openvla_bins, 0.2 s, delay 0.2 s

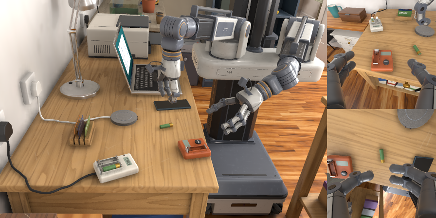R 16 -36 1032, -6 87 50, -36 -48 80, 27, tips 0 -23 130, 12 22 130, -12 22 130. L 174 30 943, -85 53 1, -25 -42 87, 105, tips 0 62 145, 12 -61 147, -12 -61 147. Camera 1343, 5 -87 -50

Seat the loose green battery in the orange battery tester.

127 142 136 128 128 128 56 128 128 128 128 128 128 128 128 128 127 142 136 128 128 128 213 128 128 128 128 128 128 128 128 128
